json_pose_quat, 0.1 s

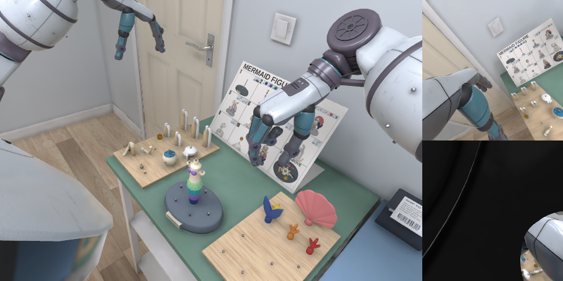R 610 27 280, -9 -3 -100, -87 49 6, 23, tips 22 28 153, 22 88 154, 9 55 92. L 636 562 330, 0 0 -100, -100 0 0, 119, tips 21 14 152, 30 -130 154, 6 -130 154. Camera 239 -167 609, 57 56 -60, 74 -67 8
{"right": {"position": [0.610, 0.027, 0.280], "rotation": [0.047, 0.507, -0.861, -0.008], "gripper": 0.023, "thumb": [0.022, 0.028, 0.153], "index": [0.022, 0.088, 0.154], "middle": [0.009, 0.055, 0.092]}, "left": {"position": [0.636, 0.562, 0.330], "rotation": [0.000, 0.707, -0.707, 0.001], "gripper": 0.119, "thumb": [0.021, 0.014, 0.152], "index": [0.030, -0.130, 0.154], "middle": [0.006, -0.130, 0.154]}}

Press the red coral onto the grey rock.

{"right": {"position": [0.624, -0.014, 0.246], "rotation": [0.032, 0.473, -0.880, -0.017], "index": [0.022, 0.089, 0.154], "middle": [0.009, 0.054, 0.092]}, "left": {"rotation": [0.000, 0.707, -0.707, 0.000]}}
